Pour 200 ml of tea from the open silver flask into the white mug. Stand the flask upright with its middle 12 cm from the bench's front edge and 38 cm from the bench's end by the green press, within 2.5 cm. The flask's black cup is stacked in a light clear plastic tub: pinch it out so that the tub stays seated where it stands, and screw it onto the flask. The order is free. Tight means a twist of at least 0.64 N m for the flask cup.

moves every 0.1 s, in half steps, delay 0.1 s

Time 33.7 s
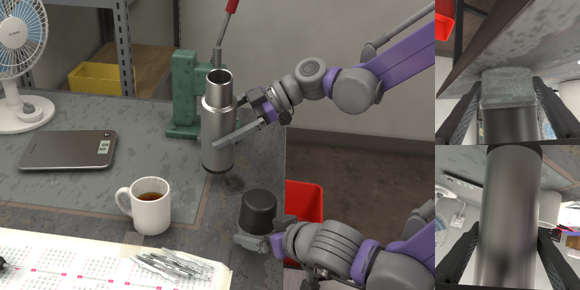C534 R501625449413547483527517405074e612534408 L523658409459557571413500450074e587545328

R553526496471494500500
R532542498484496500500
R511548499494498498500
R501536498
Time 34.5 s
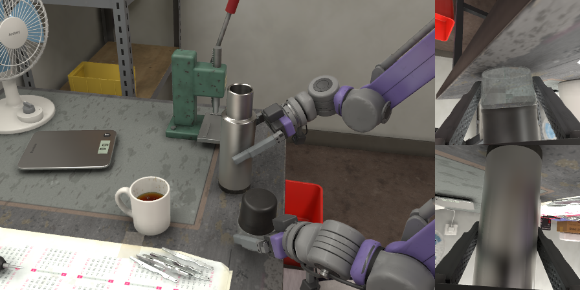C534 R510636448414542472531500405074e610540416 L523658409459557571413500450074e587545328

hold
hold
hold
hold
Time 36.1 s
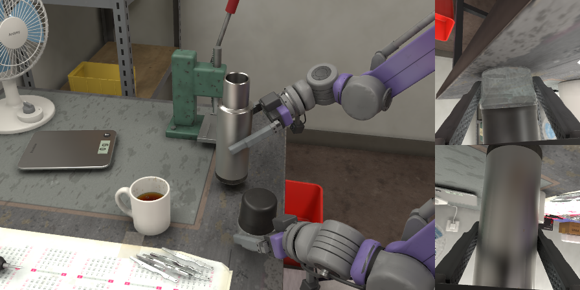C534 R506628448414545477529507405074e613536412 L523658409459557571413500450074e587545328

R436492508535508499500
R432502507537508500500
R434504507537508500500
R434504507537508500500
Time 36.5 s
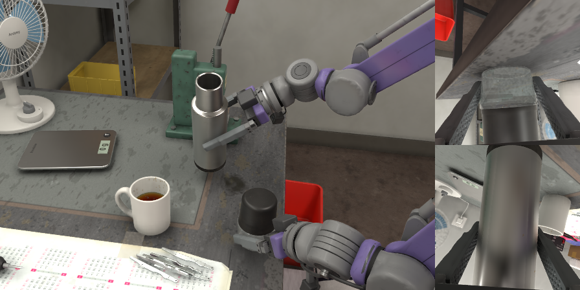C534 R492626450413549494525531408074e610534406 L523658409459557571413500450074e587545328

R436504508537508500500
R438506508539508500500
R442506507540508498500
R451506506538506498500
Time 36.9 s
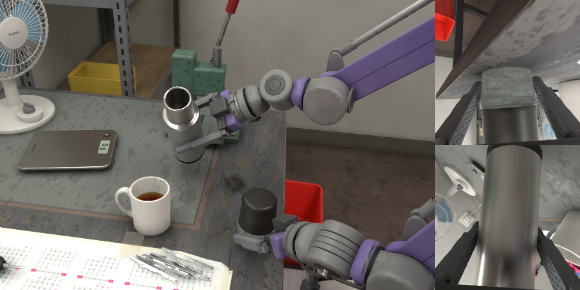C534 R479628452414549513520556419074e604538403 L523658409459557571413500450074e587545328

R460508504537506500500
R470512504540504498500
R479514501540502498500
R489516501538502496500
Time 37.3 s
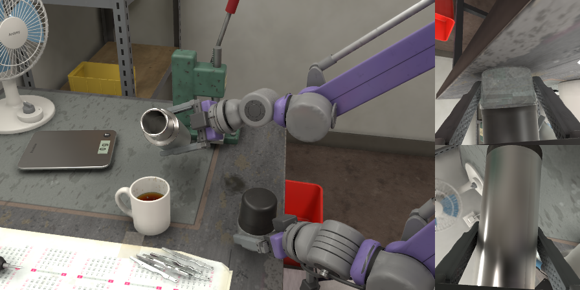C534 R471630453416545529519576438074e598543401 L523658409459557571413500450074e587545328

R498518501536500495500
R501514502536500495500
R501508504536500497500
R501502504534500497500
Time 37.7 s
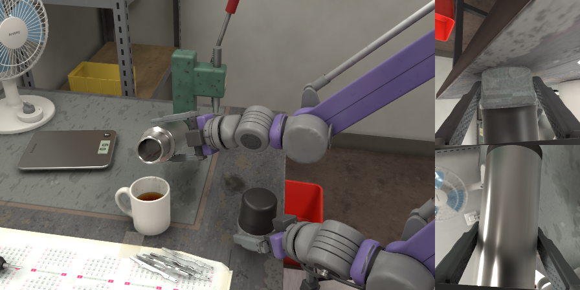C534 R470634453417538541521589461074e594547399 L523658409459557571413500450074e587545328

R501496504530500496500
R501490502528500497500
R501486502526500497500
R501486502521500497500
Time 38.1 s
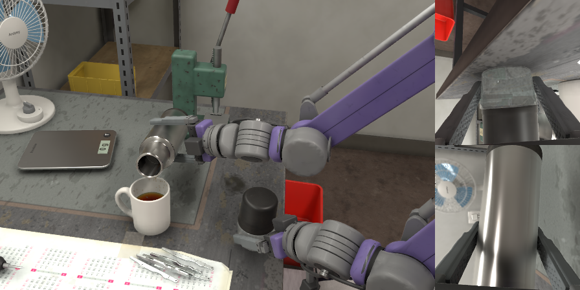C534 R470633454418530548524595481074e592550398 L523658409459557571413500450074e587545328

R501486502515500498500
R500492500509500498500
hold
R501498498502500501500
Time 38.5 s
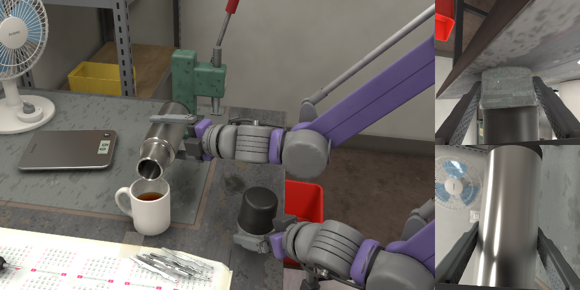C534 R470631455418527551525596490074e592550398 L523658409459557571413500450074e587545328

hold
hold
R502498501
hold
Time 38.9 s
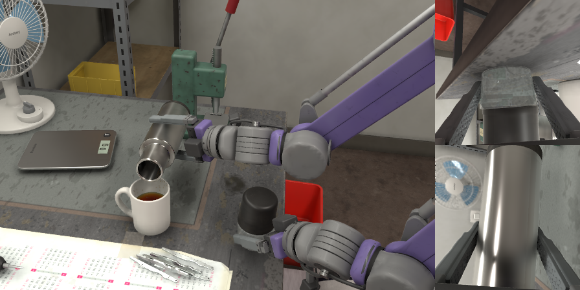C534 R470631454418526551525596490074e592550397 L523658409459557571413500450074e587545328

hold
hold
R500494500504500499500
R500492500508500500500
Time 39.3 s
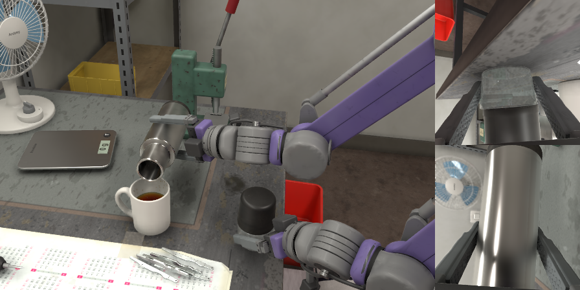C534 R470631455418526551525596491074e592550398 L523658409459557571413500450074e587545328

R501492498511500499500
R501492498511500499500
R501490498508500500500
R501490498506500500500
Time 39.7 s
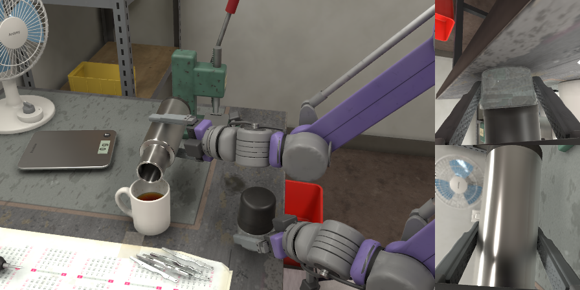C534 R470630454419523553526597498074e591550397 L523658409459557571413500450074e587545328

R501490498504500499500
R500492500504500499500
hold
hold
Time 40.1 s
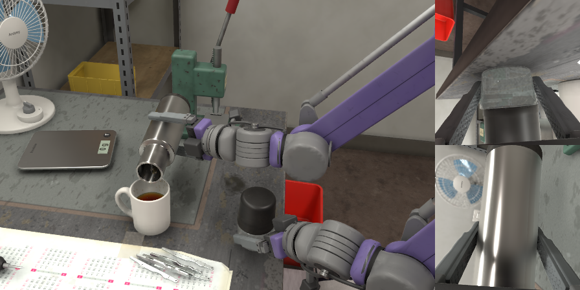C534 R470628454419522554527596501074e592550397 L523658409459557571413500450074e587545328

hold
hold
hold
hold
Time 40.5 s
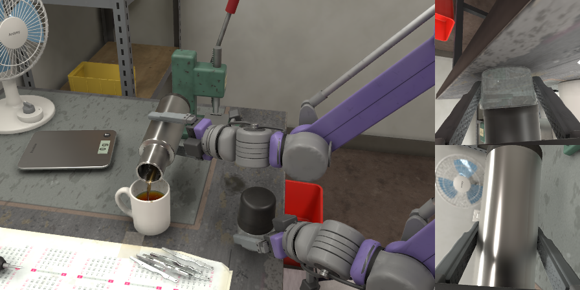C534 R470628454419522554527596501074e592550397 L523658409459557571413500450074e587545328

hold
hold
hold
hold
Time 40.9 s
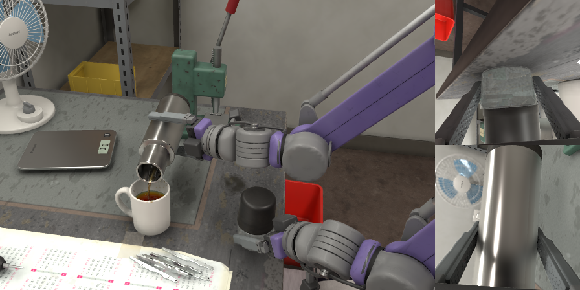C534 R470628454419522554527596501074e592550397 L523658409459557571413500450074e587545328

R502504499493500502500
R502510499485500502500
R500518500474500503500
R500522500466500503500
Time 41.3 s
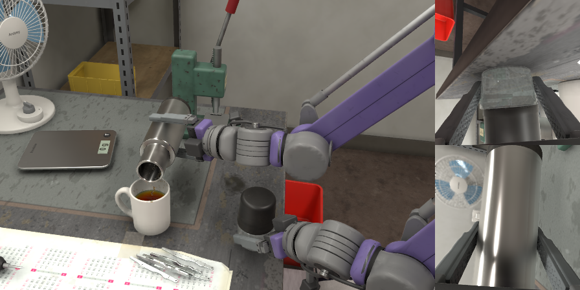C534 R470630454418525552525597493074e592550397 L523658409459557571413500450074e587545328

R501520498462500504500
R501512496462500504500
R500502494462500504500
R500492494461500506500
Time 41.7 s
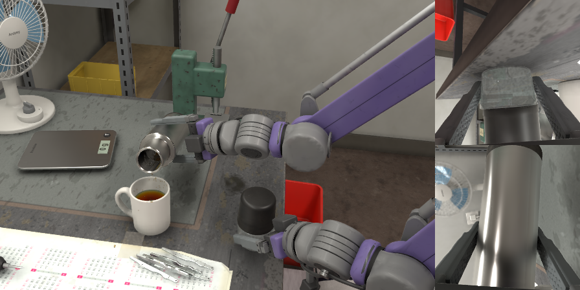C534 R470634454417536544522592467074e593549399 L523658409459557571413500450074e587545328

R502484494461500506500
R503480497464500505500
R509480498464500505500
R515480498462498504500
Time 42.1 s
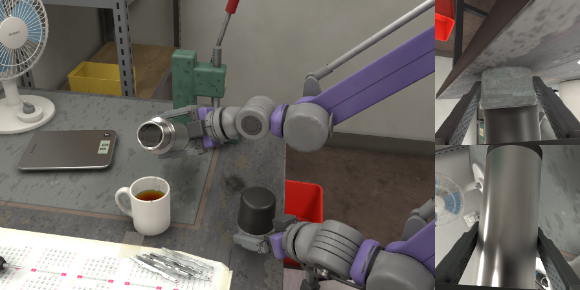C534 R470631453416544532519579442074e596545400 L523658409459557571413500450074e587545328

R528482497462496504500
R539486494462496502500
R549490494462494502500
R555490494462494502500
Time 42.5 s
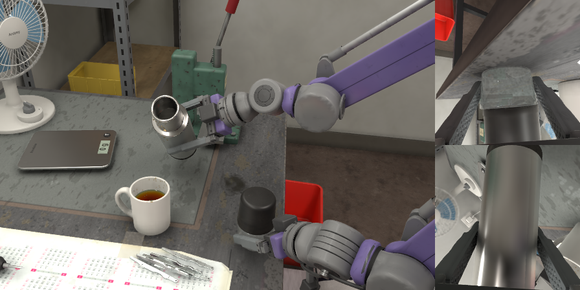C534 R477628452414549516519560422074e602540402 L523658409459557571413500450074e587545328

R562490494462492502500
R565492490463492500500
R567492491463492500500
R569492491462492502500
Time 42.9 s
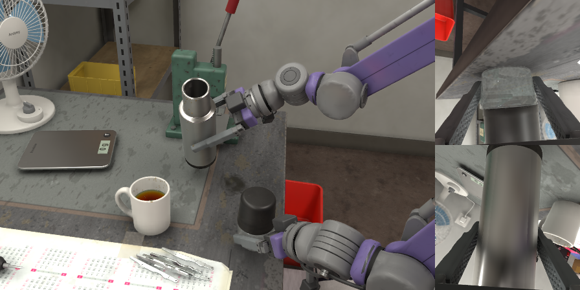C534 R490627450413550498523536410074e608536405 L523658409459557571413500450074e587545328

R568492493462492502500
R566496493463492500500
R562512494465492499500
R553528496471494500500
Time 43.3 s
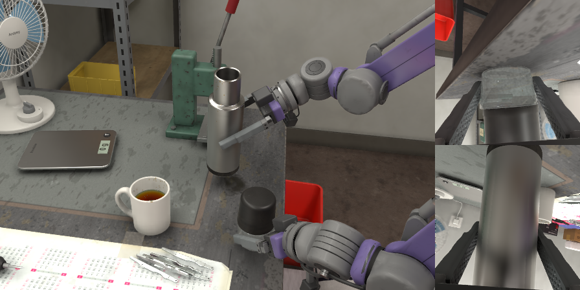C534 R504626449413545479528511405074e613534409 L523658409459557571413500450074e587545328

R532542498482496499500
R511546499
R501536498
R501522498
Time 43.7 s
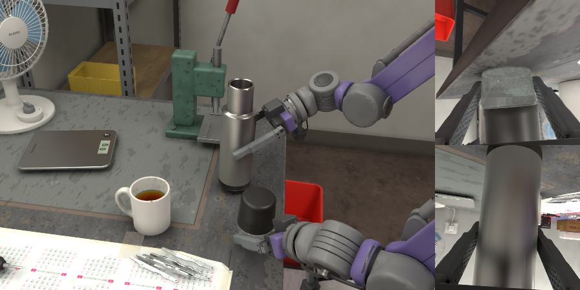C534 R510634448414542472531500405074e611539415 L523658409459557571413500450074e587545328

R502510501
hold
hold
hold
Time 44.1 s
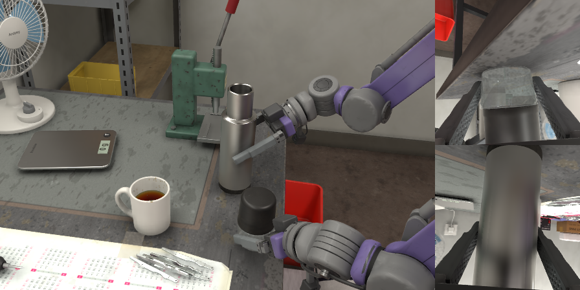C534 R510636448414542472531500405074e610540416 L523658409459557571413500450074e587545328

hold
hold
hold
hold
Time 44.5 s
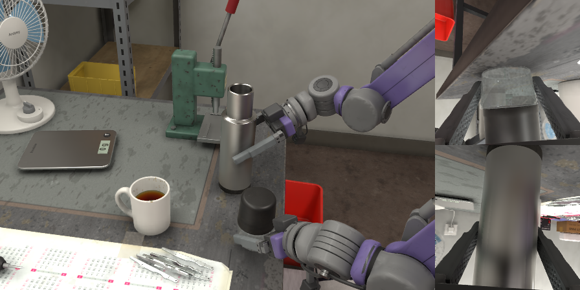C534 R510636448414543472531500405074e610540416 L523658409459557571413500450074e587545328

hold
hold
hold
hold
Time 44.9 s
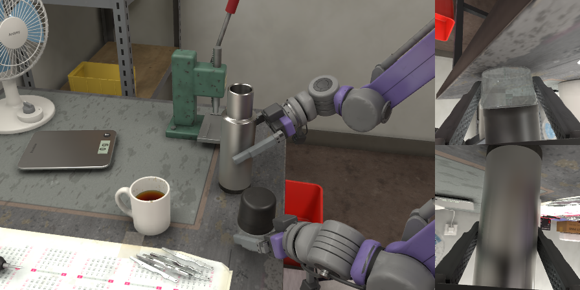C534 R510636448414543472531500405074e610540416 L523658409459557571413500450074e587545328

hold
hold
hold
hold
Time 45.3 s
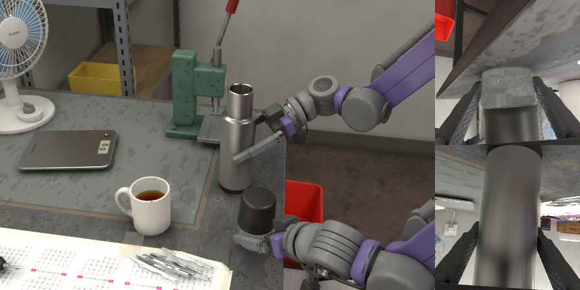C534 R510636448414543472531500405074e610540416 L523658409459557571413500450074e587545328

hold
hold
hold
hold
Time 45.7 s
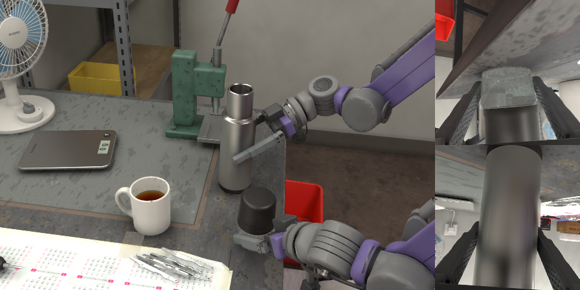C534 R510636448414543472531500405074e610540416 L523658409459557571413500450074e587545328

hold
hold
hold
hold
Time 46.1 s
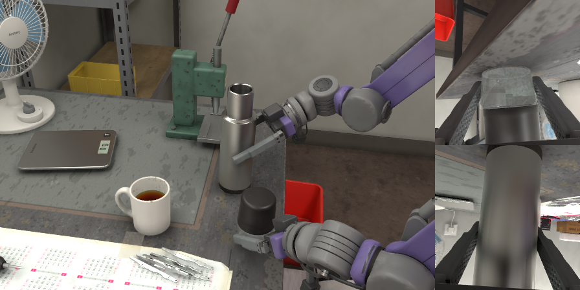C534 R510636448414543472531500405074e610540416 L523658409459557571413500450074e587545328

hold
hold
hold
hold
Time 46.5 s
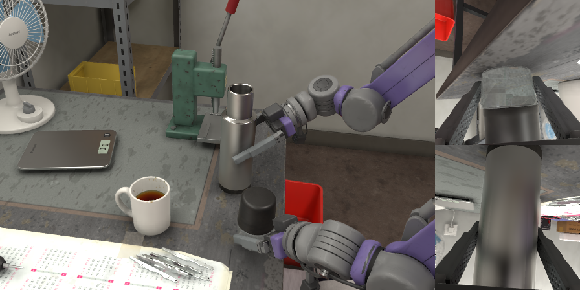C534 R510636448414543472531500405074e610540416 L523658409459557571413500450074e587545328

hold
hold
R500498500
hold
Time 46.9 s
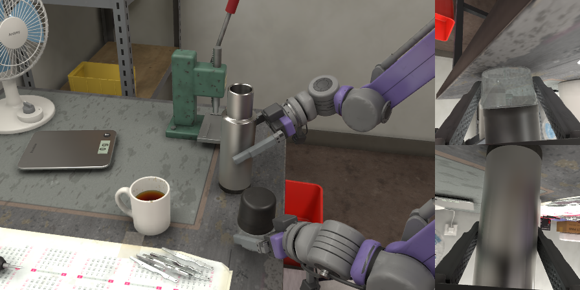C534 R510636448414543472531500405074e610540416 L523658409459557571413500450074e587545328

hold
hold
hold
hold
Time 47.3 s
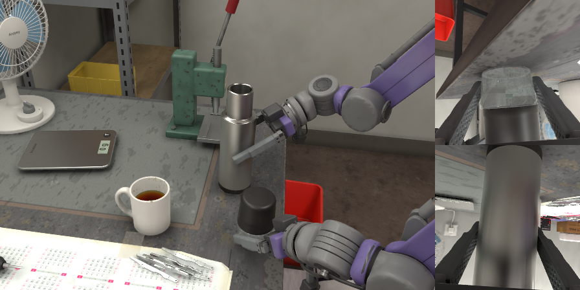C534 R510636448414543472531500405074e610540416 L523658409459557571413500450074e587545328

hold
hold
R500500500500500500510
hold
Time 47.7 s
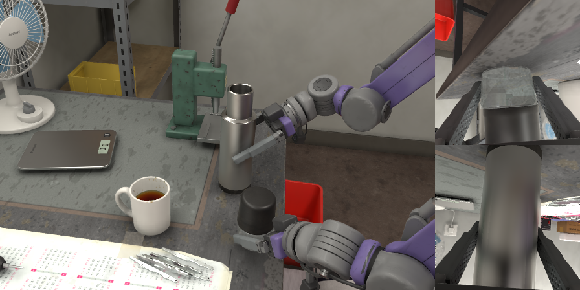C534 R510636448414543472531500405074e610540416 L523658409459557571413500450074e587545328

hold
hold
R502500501
R515492504
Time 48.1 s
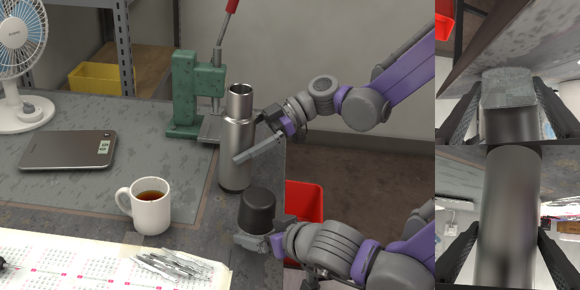C534 R510636448414543472531500405080e610540416 L523658409459557571413500450074e587545328

R534482511
R553470518
R566460518
R569464498508492494500
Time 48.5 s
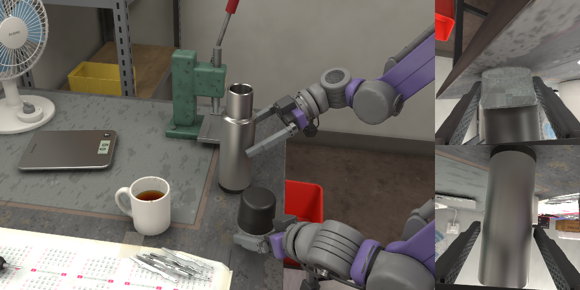C534 R518631451414543472531500405080e614537415 L523658409459557571413500450074e587545328

R565472472514486485500
R559482451520480480500
R552490444520478478500
R547492442520478478500
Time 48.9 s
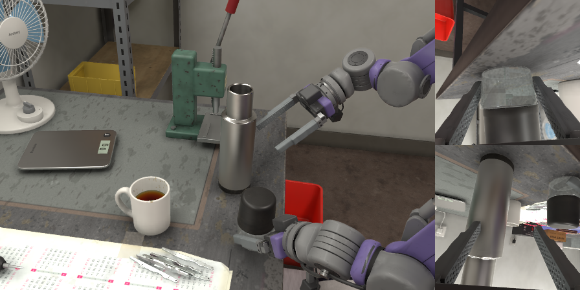C534 R532626444423555469542507409080e624527407 L523658409459557571413500450074e587545328

R544492443522478479500
R538492444522478479500
R527492445520478478500
R516492448521478477500
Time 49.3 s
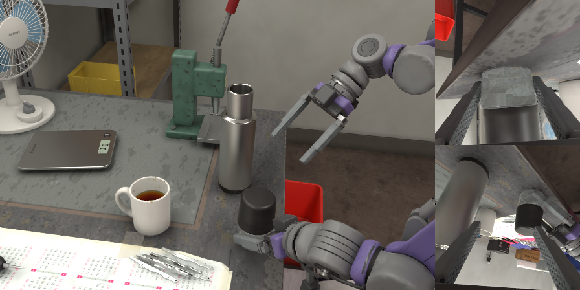C534 R541624432438571468557513419080e631519395 L523658409459557571413500450074e587545328

R505490452523478477500
R492490454522478479500
R481490456520478478500
R468490456520478478500
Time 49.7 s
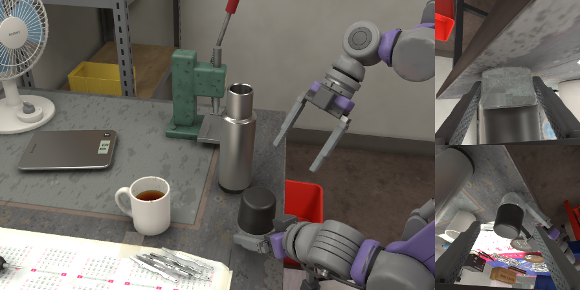C534 R541622422456585472571514431080e636516387 L523658409459557571413500450074e587545328

R459490458520478478500
R453490460522478479500
R450492462522478479500
R453498467522478479500
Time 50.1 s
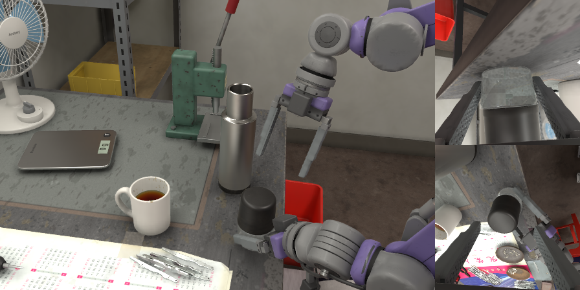C534 R532620413475595480584511446080e633517385 L523658409459557571413500450074e587545328

R460508471520480478500
R472524480520480478500
R482536489520480480500
R493538496517484484500
